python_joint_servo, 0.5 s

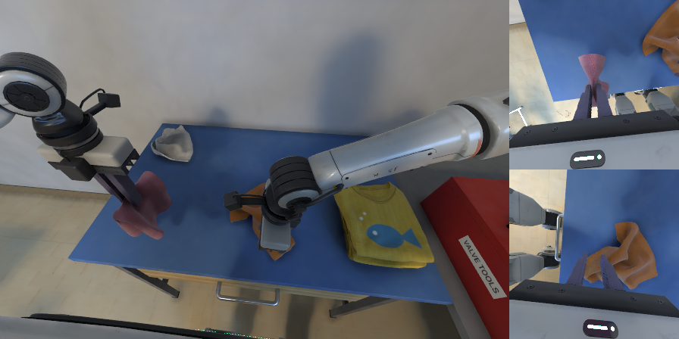R joints 99 15 -114 117 -100 60 14, 346 7 840, 10 14 -99, 100 -1 10, 32. L joints 77 72 -69 126 92 -99 53, 356 306 944, 0 0 -100, 0 -100 0, 11. Torso joints 348. Base. Head 6 49. Camera 148 8 1314, 66 7 -75, 10 -99 0
right.servo_j([1.731, 0.265, -1.987, 2.045, -1.740, 1.048, 0.244])
right.gripper.move(0.032)
left.servo_j([1.340, 1.260, -1.199, 2.195, 1.602, -1.732, 0.921])
left.gripper.move(0.011)
torso.move(0.348)
base.move(0.000, 0.000, 0.000)
head.move(0.101, 0.850)

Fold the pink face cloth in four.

right.servo_j([1.719, 0.249, -1.985, 2.034, -1.761, 1.060, 0.254])
left.servo_j([1.331, 1.262, -1.205, 2.197, 1.593, -1.721, 0.922])
left.gripper.move(0.006)
torso.move(0.352)
head.move(0.099, 0.850)
